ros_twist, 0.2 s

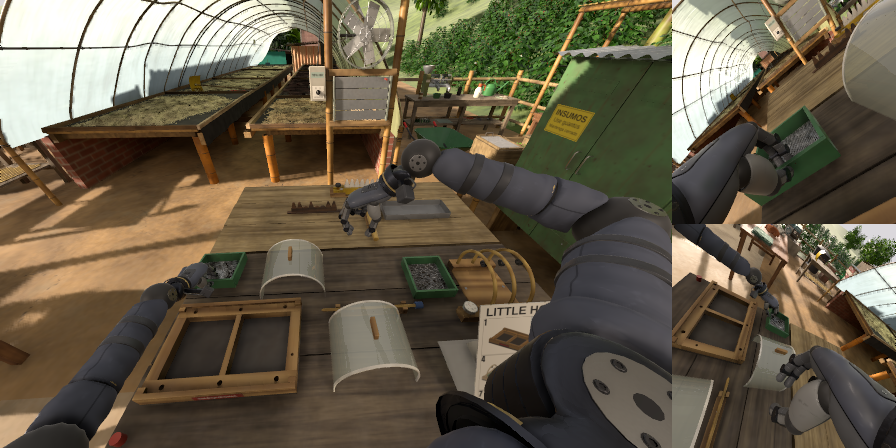R 481 -300 332, 0 1 -100, 71 71 0, 29, tips 15 25 124, 24 69 125, 6 70 126, -10 40 66, -21 39 59. L 759 110 57, 29 -14 -95, -86 41 -32, 3, tips 15 -44 123, 24 -61 125, 6 -62 125, -10 -40 62, -21 -39 56. Base. Head -28 38. Camera 127 -41 699, 69 -37 -62, -48 -88 0

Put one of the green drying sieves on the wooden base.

right_twist: {linear: {x: 0.000, y: 0.000, z: 0.000}, angular: {x: 0.00, y: 0.00, z: 0.00}}
right_gripper: {position: 0.029}
right_thumb: {thumb_x: 0.000, thumb_y: 0.000, thumb_z: 0.000}
right_index: {index_x: 0.000, index_y: 0.000, index_z: 0.000}
right_middle: {middle_x: 0.000, middle_y: 0.000, middle_z: 0.000}
right_ring: {ring_x: 0.000, ring_y: 0.000, ring_z: 0.000}
right_little: {little_x: 0.000, little_y: 0.000, little_z: 0.000}
left_twist: {linear: {x: -0.053, y: 0.015, z: 0.167}, angular: {x: -0.01, y: -0.03, z: 0.00}}
left_gripper: {position: 0.000}
left_thumb: {thumb_x: -0.005, thumb_y: 0.005, thumb_z: 0.002}
left_index: {index_x: 0.000, index_y: 0.000, index_z: 0.000}
left_middle: {middle_x: 0.000, middle_y: 0.000, middle_z: 0.000}
left_ring: {ring_x: 0.000, ring_y: 0.000, ring_z: -0.008}
left_little: {little_x: -0.004, little_y: 0.000, little_z: -0.005}
cmd_vel: {linear: {x: 0.000, y: 0.000}, angular: {z: 0.00}}
head: {pan: 0.00, tilt: 0.00}
